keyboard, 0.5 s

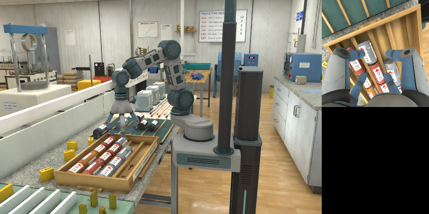R -194 426 1247, 0 100 -1, 19 -1 -98, 78, tips 0 -49 157, 49 0 157, 0 48 157, -49 0 157. Base. Camera 537, 0 24 97, 100 1 0

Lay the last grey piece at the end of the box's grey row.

> a21 w121 e22
